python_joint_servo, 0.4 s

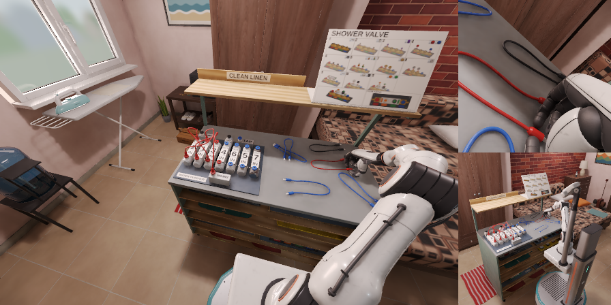R joints 37 50 66 28 52 -88, 737 -364 858, 3 1 -100, 98 19 3, 5, tips 25 47 155, 25 87 156, 9 62 105, -14 57 94, -30 56 85. Torso joints 470. Base. Head 14 43. Camera 22 174 1541, 71 17 -69, 23 -97 0
arm.servo_j([0.650, 0.865, 1.156, 0.490, 0.909, -1.528])
arm.gripper.move(0.005)
arm.move_thumb(0.025, 0.047, 0.155)
arm.move_index(0.025, 0.087, 0.156)
arm.move_middle(0.009, 0.062, 0.105)
arm.move_ring(-0.014, 0.057, 0.094)
arm.move_little(-0.030, 0.056, 0.085)
torso.move(0.470)
base.move(0.000, 0.000, 0.000)
head.move(0.236, 0.757)

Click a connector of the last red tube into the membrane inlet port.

arm.servo_j([0.648, 0.874, 1.152, 0.492, 0.904, -1.529])
arm.gripper.move(0.000)
arm.move_thumb(0.025, 0.051, 0.154)
arm.move_index(0.026, 0.080, 0.156)
arm.move_little(-0.030, 0.056, 0.084)
